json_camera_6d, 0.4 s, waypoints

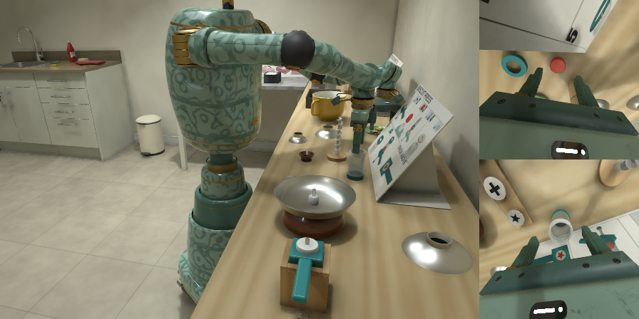R 378 -47 1102, 3 93 38, 42 -35 83, 84. L 560 -129 1367, 3 92 40, -100 0 7, 62. Base. Camera 1318, -4 -92 -39
{"right": {"position": [0.378, -0.047, 1.102], "rotation": [-0.906, -0.131, 0.403, 0.423, -0.354, 0.834], "gripper": 0.084}, "left": {"position": [0.560, -0.129, 1.367], "rotation": [-0.064, 0.397, -0.916, -0.997, 0.003, 0.071], "gripper": 0.062}, "base": [0.000, 0.000, 0.000]}

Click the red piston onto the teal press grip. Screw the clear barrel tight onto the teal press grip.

{"right": {"position": [0.382, -0.015, 1.119], "rotation": [-0.909, -0.127, 0.397, 0.415, -0.361, 0.835], "gripper": 0.084}, "left": {"position": [0.566, -0.079, 1.391], "rotation": [-0.064, 0.396, -0.916, -0.997, 0.003, 0.071], "gripper": 0.062}, "base": [0.000, 0.000, 0.000]}
